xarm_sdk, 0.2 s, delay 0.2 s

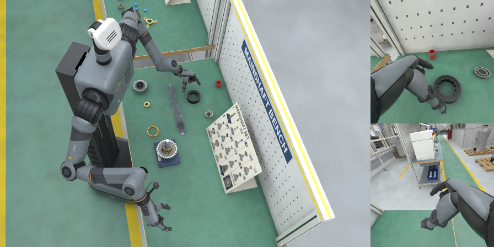R 514 -501 403, 62 25 -74, 29 -95 -8, 48, tips 17 2 124, 28 90 125, 6 44 75, -13 40 66. L 372 410 76, 33 -31 -89, -62 -78 4, 70, tips 17 13 122, 29 -103 124, 6 -43 75, -13 -40 66. Base. Camera 612 -867 1922, -9 48 -87, 95 30 6
right.set_servo_cartesian([513.9, -501.1, 402.6, -173.6, -41.7, 12.8])
right.set_gripper_position(428)
right.move_thumb(16.9, 2.3, 123.8)
right.move_index(27.5, 90.2, 125.4)
right.move_middle(5.6, 44.0, 74.8)
right.move_ring(-13.1, 40.5, 66.4)
left.set_servo_cartesian([371.8, 409.5, 75.9, 177.1, -27.1, -37.1])
left.set_gripper_position(618)
left.move_thumb(16.7, 13.0, 121.8)
left.move_index(28.8, -103.4, 124.4)
left.move_middle(5.6, -43.3, 74.6)
left.move_ring(-13.1, -39.9, 66.4)
base.move(0.0, 0.0, 0.0)

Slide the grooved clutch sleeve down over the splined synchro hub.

right.set_servo_cartesian([513.8, -501.5, 403.3, -173.9, -41.7, 13.1])
right.move_thumb(16.9, 2.0, 123.8)
right.move_index(27.4, 90.6, 125.3)
right.move_middle(5.6, 44.0, 74.9)
right.move_ring(-13.3, 40.5, 66.1)
left.set_servo_cartesian([375.1, 406.5, 74.3, 177.1, -27.1, -37.1])
left.move_thumb(16.5, 12.8, 121.3)
left.move_index(29.0, -104.8, 124.1)
left.move_middle(5.6, -43.3, 74.7)
left.move_ring(-13.3, -40.4, 66.2)
